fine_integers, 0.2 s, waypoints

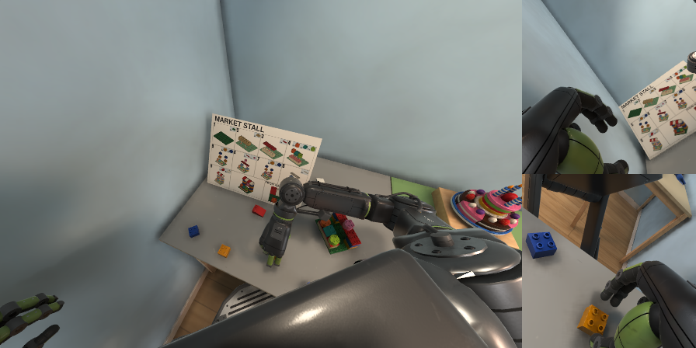R 229 -127 47, 0 1 -100, -74 68 0, 41, tips 15 18 124, 24 75 125, 7 75 125, -10 41 66, -22 39 60. L 198 303 271, 55 -54 -64, -45 46 -77, 42, tips 15 -18 124, 24 -76 126, 6 -75 125, -10 -40 66, -21 -39 59. Base. Head -19 51. Camera 91 -24 637, 60 -21 -77, -32 -95 0
22855,-12678,4731,-12624,28694,68,4144,1505,1842,12416,2409,7473,12532,671,7499,12489,-977,4053,6608,-2153,3890,5969,19809,30286,27063,-9798,23838,-11155,4249,1468,-1800,12417,2372,-7563,12555,619,-7535,12534,-953,-3989,6611,-2106,-3917,5928,0,0,0,-3305,8845

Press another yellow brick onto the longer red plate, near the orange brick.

22905,-12651,2895,-12512,28736,59,4111,1500,1867,12414,2411,7461,12533,670,7550,12486,-983,4032,6533,-2132,3885,5970,19802,30278,27062,-9793,23839,-11141,4250,1469,-1811,12418,2418,-7626,12554,615,-7518,12529,-955,-3993,6627,-2082,-3926,5844,6,15,3,-3301,8845
